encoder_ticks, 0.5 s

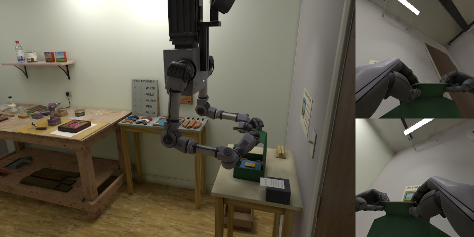R joints -11 9 97 133 -57 -97, 417 -64 254, 47 86 -18, 31 4 95, 6, tips 14 37 124, 21 57 124, 5 59 126, -12 43 55, -28 40 51. L joints -11 11 97 134 -58 -98, 416 71 254, 46 -87 -18, -31 4 -95, 6, tips 14 -36 125, 21 -56 125, 5 -58 126, -12 -43 55, -28 -40 51. Torso joints 748. Base. Camera 524 -1380 811, -38 87 -32, 92 39 -4
1922,2155,3151,3560,1397,939,6,14,37,124,21,57,124,5,59,126,-12,43,55,-28,40,51,1924,2170,3147,3574,1392,938,6,14,-36,125,21,-56,125,5,-58,126,-12,-43,55,-28,-40,51,748,0,0,2048

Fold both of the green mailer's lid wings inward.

1921,2156,3152,3560,1398,941,28,15,26,124,22,68,125,5,69,126,-12,41,65,-27,38,58,1923,2170,3147,3575,1393,940,28,15,-25,124,22,-68,125,5,-68,125,-12,-41,66,-27,-38,59,748,0,0,2048
